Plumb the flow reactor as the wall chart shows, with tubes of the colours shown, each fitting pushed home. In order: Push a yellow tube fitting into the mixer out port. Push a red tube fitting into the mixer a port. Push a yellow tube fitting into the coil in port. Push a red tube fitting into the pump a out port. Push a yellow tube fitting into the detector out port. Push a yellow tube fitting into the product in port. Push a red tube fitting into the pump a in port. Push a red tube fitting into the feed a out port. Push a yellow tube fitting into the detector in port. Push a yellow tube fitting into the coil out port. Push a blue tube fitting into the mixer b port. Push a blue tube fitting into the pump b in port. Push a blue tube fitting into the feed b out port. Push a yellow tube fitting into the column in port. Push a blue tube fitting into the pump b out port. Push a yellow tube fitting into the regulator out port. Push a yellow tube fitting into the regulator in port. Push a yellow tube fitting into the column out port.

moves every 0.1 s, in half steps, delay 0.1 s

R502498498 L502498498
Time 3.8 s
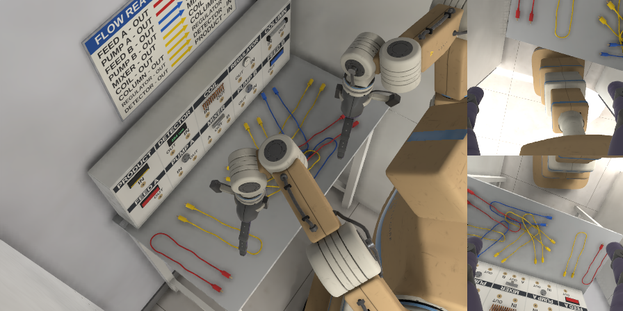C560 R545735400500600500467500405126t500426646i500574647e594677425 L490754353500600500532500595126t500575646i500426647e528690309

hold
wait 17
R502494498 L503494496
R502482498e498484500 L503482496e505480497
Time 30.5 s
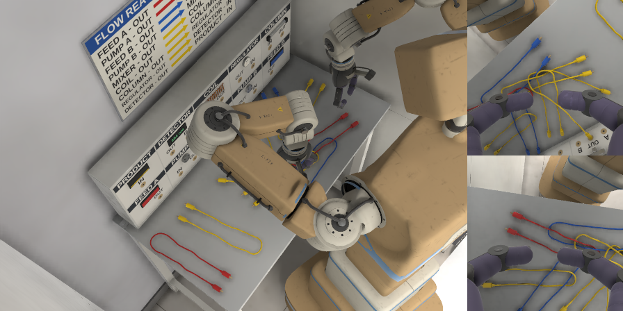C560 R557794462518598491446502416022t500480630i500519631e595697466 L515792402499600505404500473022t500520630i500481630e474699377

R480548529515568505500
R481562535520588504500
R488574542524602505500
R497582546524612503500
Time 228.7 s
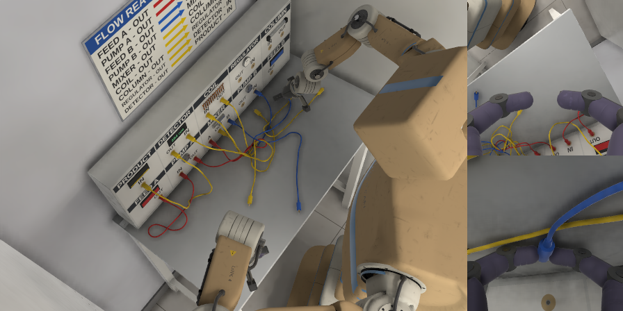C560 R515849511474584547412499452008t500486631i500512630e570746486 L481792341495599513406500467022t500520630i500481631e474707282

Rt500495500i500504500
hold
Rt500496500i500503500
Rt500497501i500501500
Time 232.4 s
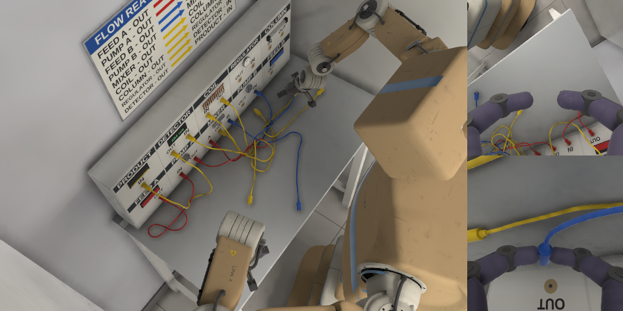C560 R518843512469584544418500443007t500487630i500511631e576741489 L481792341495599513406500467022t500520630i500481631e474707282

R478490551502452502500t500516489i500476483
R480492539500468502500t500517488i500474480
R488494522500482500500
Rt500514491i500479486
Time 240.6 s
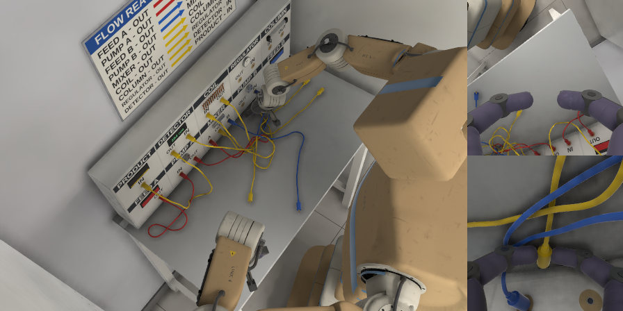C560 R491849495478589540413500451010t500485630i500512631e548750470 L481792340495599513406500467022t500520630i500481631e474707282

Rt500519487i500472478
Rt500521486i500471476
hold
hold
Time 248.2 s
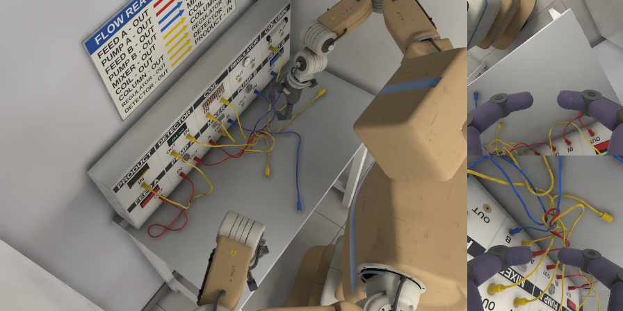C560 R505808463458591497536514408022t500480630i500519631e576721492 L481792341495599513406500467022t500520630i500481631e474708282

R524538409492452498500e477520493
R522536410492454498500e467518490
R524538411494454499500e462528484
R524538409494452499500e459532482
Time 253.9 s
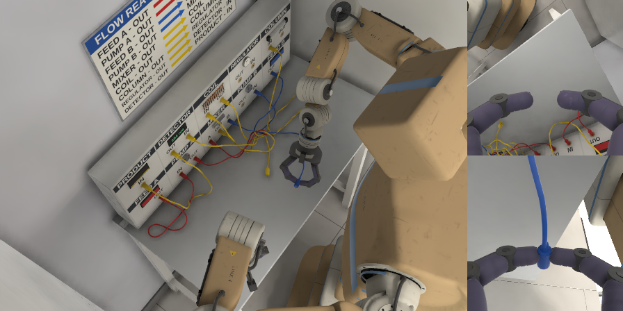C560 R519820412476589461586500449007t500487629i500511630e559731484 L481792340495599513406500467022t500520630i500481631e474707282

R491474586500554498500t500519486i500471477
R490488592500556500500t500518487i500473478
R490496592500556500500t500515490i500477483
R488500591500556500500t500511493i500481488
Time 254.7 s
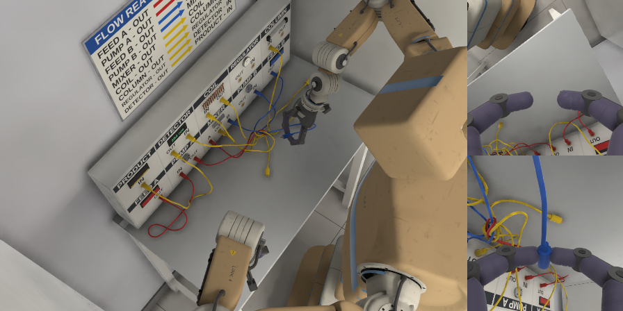C560 R513816447456589486529499404007t500487629i500511630e579728492 L481792341495599513406500467022t500520630i500481631e474707282

R465506583500556500500
R458508579500556500500t500510494i500484490
R452512576502556500500t500509494i500486491
R449518572502556500500t500511493i500483489
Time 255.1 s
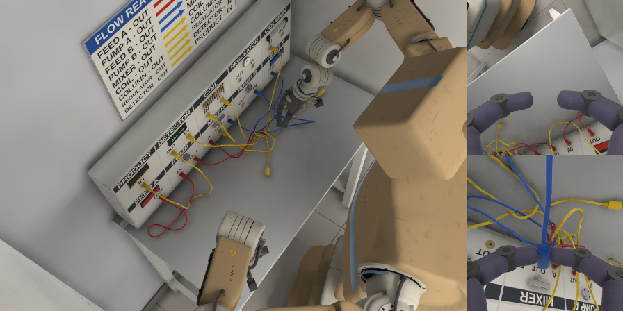C560 R504818468455589506485499401007t500487629i500511630e574728491 L481792341495599513406500467022t500520630i500481631e474707282

R450526568502556500500t500513491i500480486
R450542559500556500500t500515490i500477483
R454556548500550500500t500517488i500475480e425536459
R459572535502534500500t500518487i500472478e433544456
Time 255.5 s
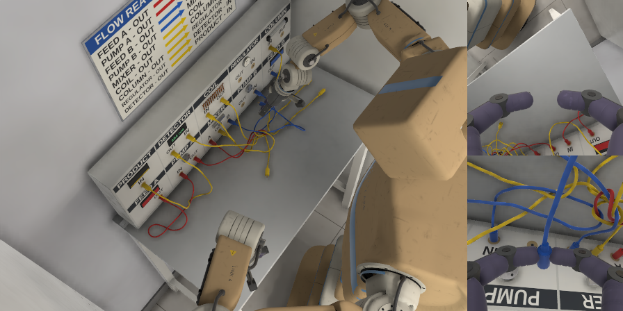C560 R495824481460589521452499412007t500487629i500511630e565731487 L481792341495599513406500467022t500520630i500481631e474707282

R466578526t500519486i500471476
R478568516502502500500
R488548508
R496524501t500521485i500470475
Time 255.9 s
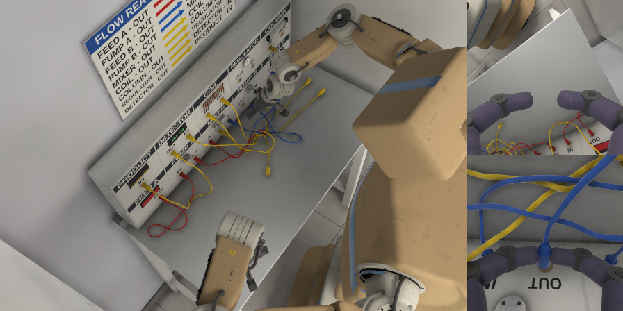C560 R488839487464589528439500421007t500487629i500511630e555740480 L481792341495599513406500467022t500520630i500481631e474707282

Rt500519486i500471477
R501498496t500516489i500475482
R503498496t500513492i500479487
Rt500510494i500484490
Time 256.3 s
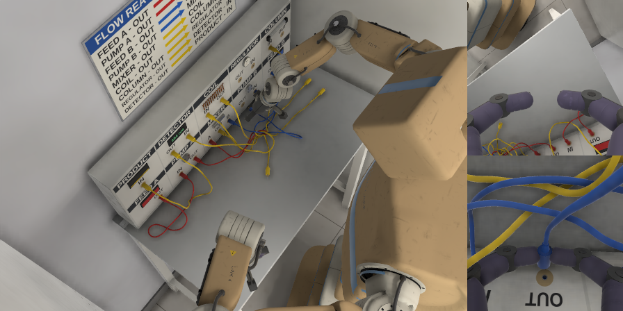C560 R487842488464589528439500421007t500487630i500511630e554743478 L481792341495599513406500467022t500520630i500481631e474707282

hold
R503496496
hold
R503496496
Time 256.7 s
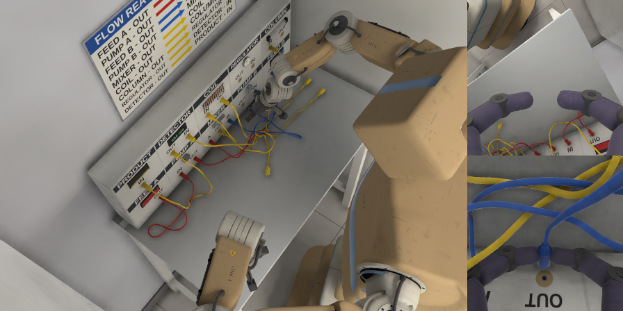C560 R487843488464589527439500421007t500487630i500511630e554743478 L481792341495599513406500467022t500520630i500481631e474707282

hold
hold
hold
R493490505495498493500
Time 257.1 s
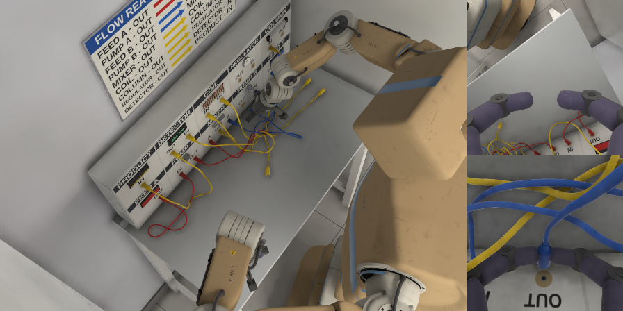C560 R487842488464589527439500421007t500487630i500511630e554743478 L481792341495599513406500467022t500520630i500481631e474707282

R486484509490496488500
R484484509492496490500t500511493i500482489
R486490508t500510494i500484490
R488494508
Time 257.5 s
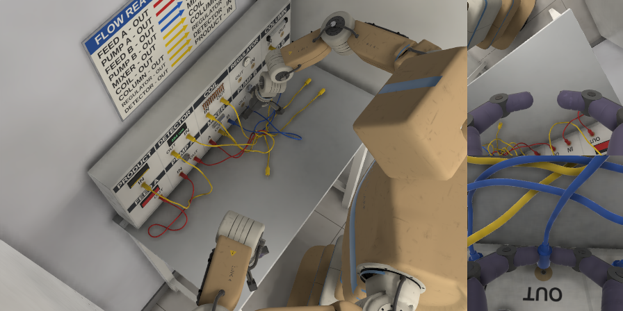C560 R485841489468592522441499419007t500487630i500511630e551742476 L481792341495599513406500467022t500520630i500481631e474707282

R488494510
hold
R498496502
Rt500512492i500481488
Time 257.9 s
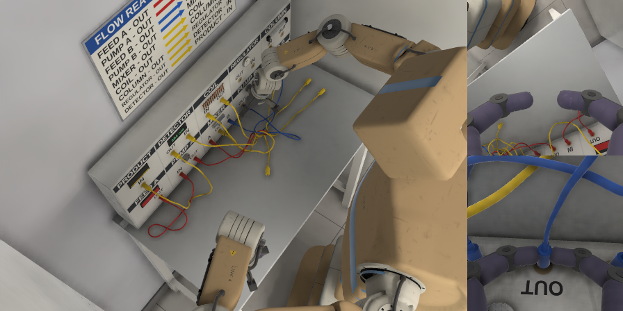C560 R483841491469592522441499419007t500487630i500511630e549742474 L481792340495599513406500467022t500520630i500481631e474707282

Rt500514491i500478485
Rt500516489i500475482
R498494502t500519486i500472478
R495494503t500520485i500470475
R493494507
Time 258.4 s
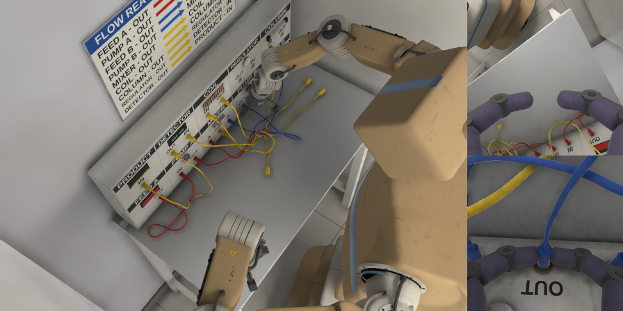C560 R482841491469593522441500419007t500487630i500511630e549742474 L481792340495599513406500467022t500520630i500481631e474707282

R490494508t500521485
R488494510
R486492509
R486490511
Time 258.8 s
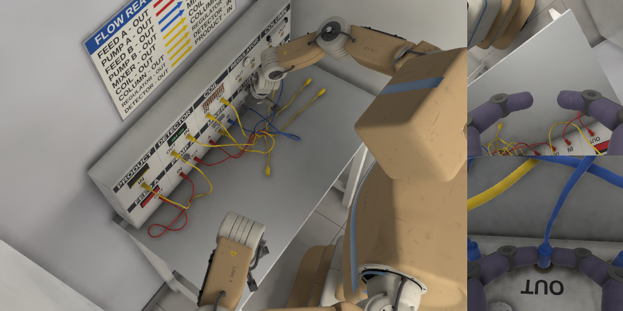C560 R482841491470593522441500419007t500488630i500511630e547743473 L481792340495599513406500467022t500520630i500481631e474707282

R483490513
R486490511
R486488509
hold
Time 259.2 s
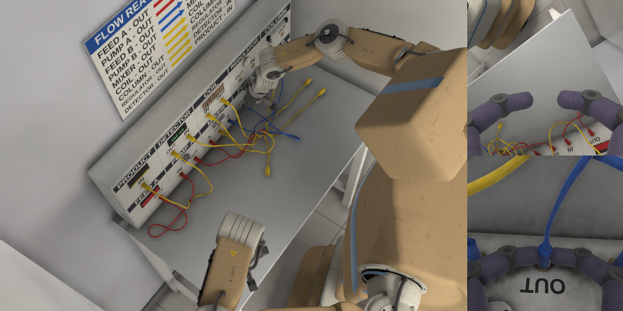C560 R481841492470593522441500419007t500488630i500511630e547743472 L481792340495599513406500467022t500520630i500481631e474707282

R491490506
R493492505
hold
hold
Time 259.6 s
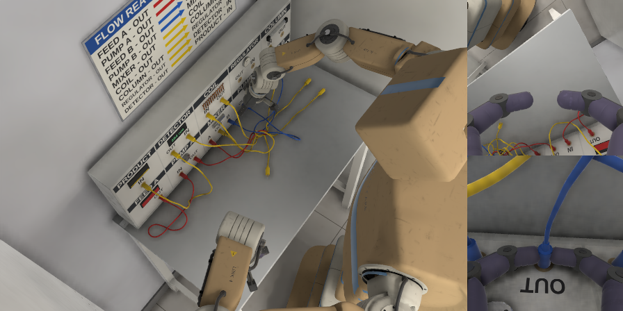C560 R481841492469593522441500419007t500488630i500511630e547743472 L481792340495599513406500467022t500520630i500481631e474708282

R498492502t500518487i500471478
R500490498t500509495i500485492
R505480495t500499500i500499500
R510468492t500497500i500502500
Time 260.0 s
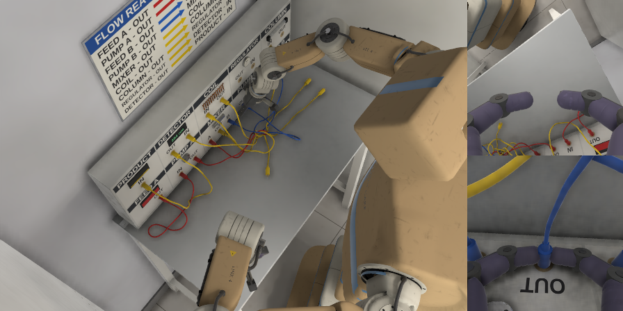C560 R481841492469592522441500419007t500487630i500511631e547743473 L481792341495599513406500467022t500520630i500481631e474708282

R517452487500494500500t500496499i500505499
R527444479500484500500t500494500i500508500
R537440468500466500500e544450543
R545442458502450502500e556450546
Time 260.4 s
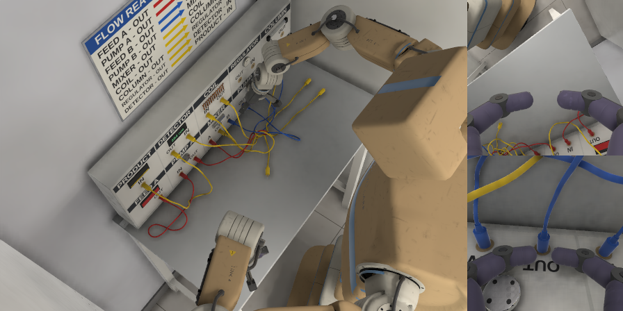C560 R484833490468592521445500416015t500483630i500515630e553737479 L481792341495599513406500467022t500520630i500481631e474707282

R548450444502438502500e559456540
R546462432500436502500
R538476422500436502500
R532486419500436502500
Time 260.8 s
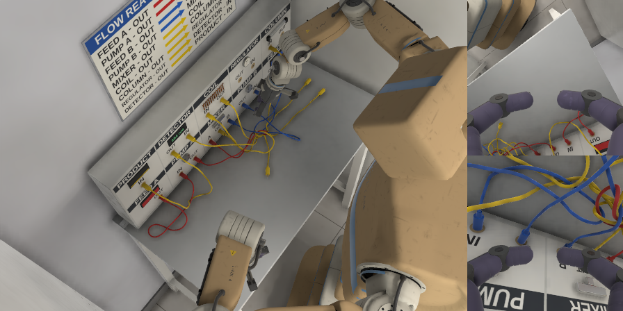C560 R492823479460591508481500402022t500480630i500519631e564728487 L481792341495599513406500467022t500520630i500481631e474707282

R527494416500436502500
R523502415497438504500
R519512414497438504500
R510520416498438502500
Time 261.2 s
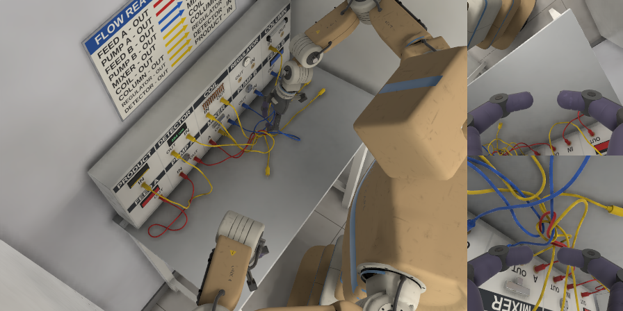C560 R498822462459591489526500403022t500480630i500519631e568727489 L481792341495599513406500467022t500520630i500481631e474707282

R502530419500436502500e457514479
R497538420497436504500e445518471
R494542425497438504500
R493546429498440502500
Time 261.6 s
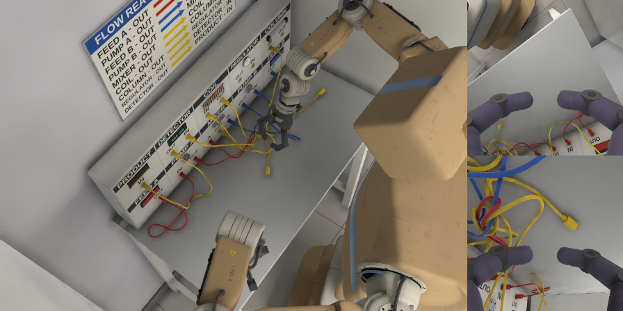C560 R499829445467590472565500424022t500480630i500519631e561731485 L481792341495599513406500467022t500520630i500481631e474707282

R497544444500452502500
R498538461500466502500
R500522478500480502500
R500508490
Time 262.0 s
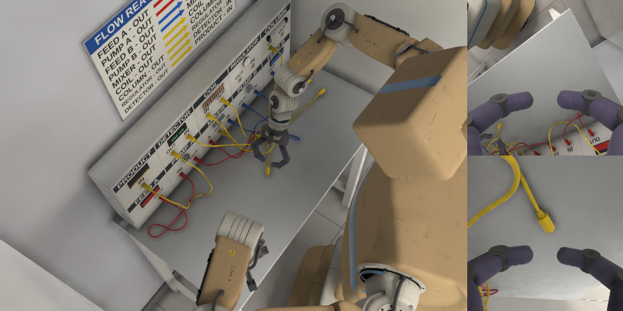C560 R498838433478589461587500451022t500480630i500519631e551736478 L481792340495599513406500467022t500520630i500481631e474707282

R502498498
hold
R502500500
R501524504
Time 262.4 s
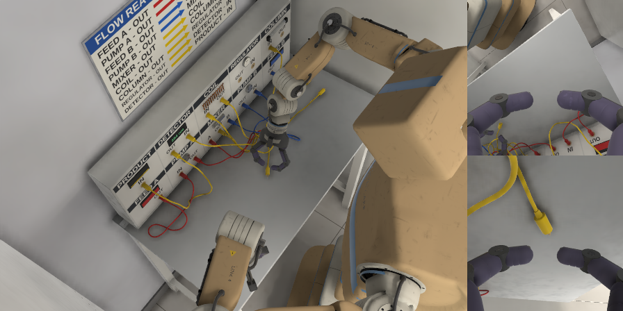C560 R498839432479589460589500454022t500480630i500519631e550737477 L481792341495599513406500467022t500520630i500481631e474707282

R501548506
R503550505
R504536501
R502516498
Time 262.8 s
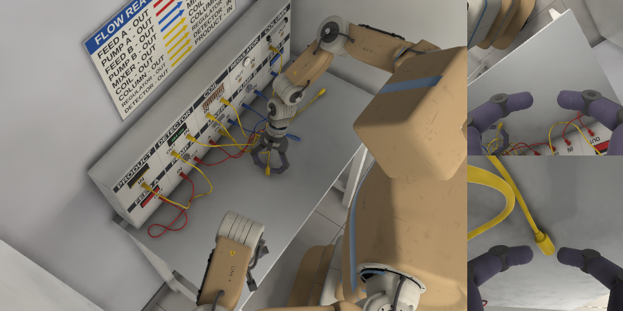C560 R498847433479589460589500454022t500480630i500519631e549743474 L481792340495599513406500467022t500520630i500481631e474707282

hold
hold
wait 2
R502500498
hold
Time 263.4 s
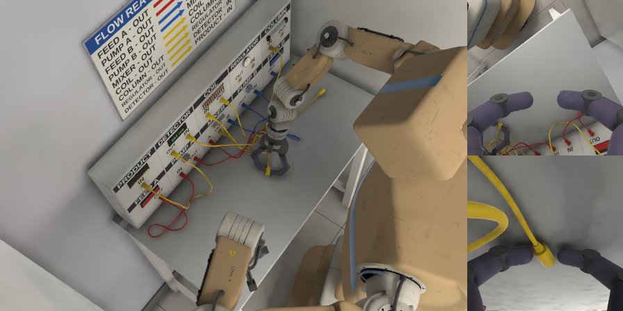C560 R498850433479589460589500454021t500481630i500519630e549744473 L481792340495599513406500467022t500520630i500481631e474707282

hold
R502500498t500506500i500495500
hold
hold
Rt500498500i500500501
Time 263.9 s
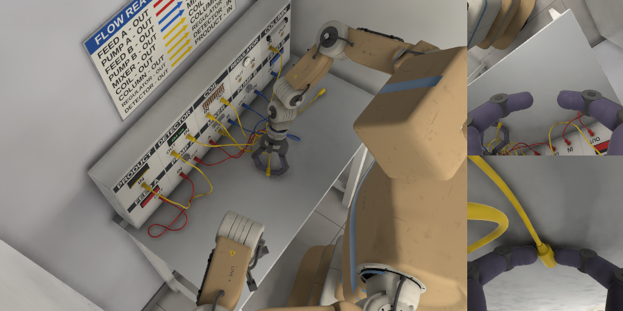C560 R498850433479589460589500454013t500485630i500516630e549745473 L481792340495599513406500467022t500520630i500481631e474707282

Rt500505496i500489494
Rt500513491i500478485
Rt500519487i500472478
Rt500514492i500478485
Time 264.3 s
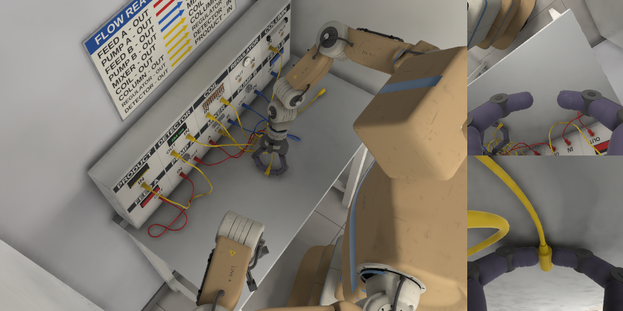C560 R498850433479589460589500454007t500488627i500512629e549745473 L481792341495599513406500467022t500520630i500481631e474707282

Rt500511496i500481489
Rt500507498i500486493
Rt500506498i500487493
hold
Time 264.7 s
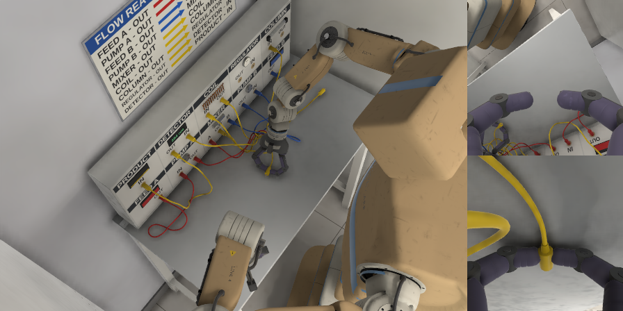C560 R498850433479589460589500454008t500488628i500512630e549745473 L481792340495599513406500467022t500520630i500481631e474707282

hold
R504490499
R506478499
R506462501500506500500
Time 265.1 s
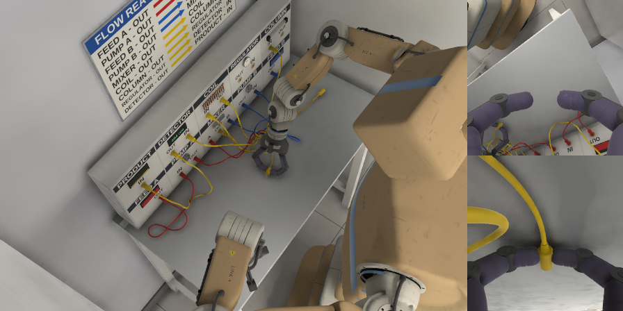C560 R498849433479589460589500454008t500488628i500512630e549744473 L481792340495599513406500467022t500520630i500481631e474707282

R509450504500514500500
R516438511500532500500
R522426521500548500500e550458547
R526428532498556500500t500508496i500485490e560458546
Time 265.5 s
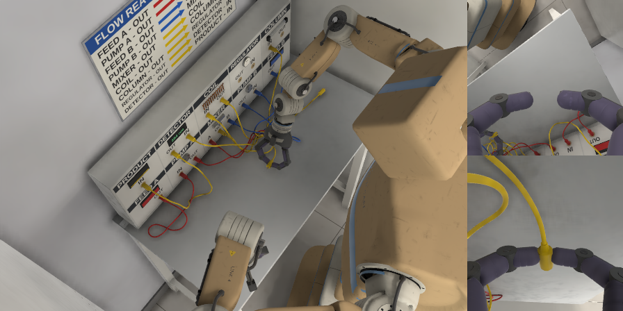C560 R500838435473589464580501440008t500488628i500512630e554739479 L481792340495599513406500467022t500520630i500481631e474707282

R526432544498560500500t500510495i500482488
R522436555500562500500t500512493i500479485
R519444559500560500500t500514491i500476482
R514448562500558500500t500516490i500474480
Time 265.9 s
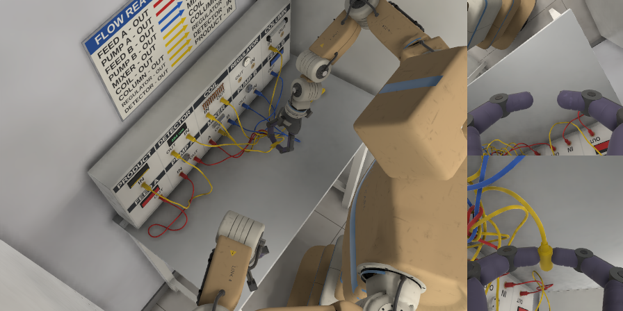C560 R505824447459589480544500410007t500488628i500512629e570730489 L481792341495599513406500467022t500520630i500481631e474707282

R509450567500560498500t500517489i500472477
R499456567498560498500
R490458569500562500500e502474502
R482462570500560500500
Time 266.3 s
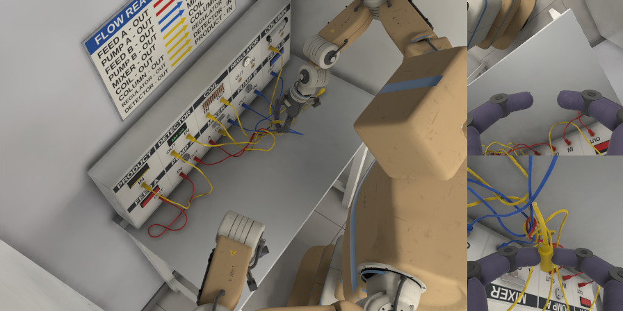C560 R505816460455589496507499400007t500489628i500512629e576726492 L481792341495599513406500467022t500520630i500481631e474707282

R472466570500560500500
R462472568500562498500
R455478564502560498500
R450484559502558500500
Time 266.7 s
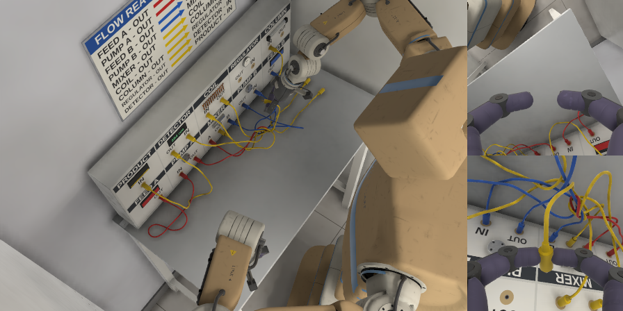C560 R497810477458589517461499408006t500489628i500512629e569722490 L481792341495599513406500467022t500520630i500481631e474707282

R448490555502554500500
R457494543500534500500
R467496532
R484496517
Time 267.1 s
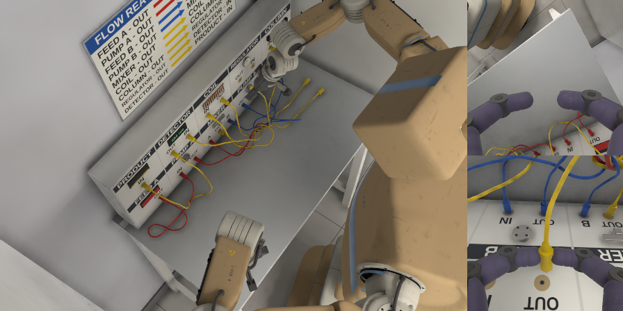C560 R489809486464589527439499421006t500489628i500512629e560722486 L481792341495599513406500467022t500520630i500481631e474707282

hold
R502496498502500500500
Re491494496
hold
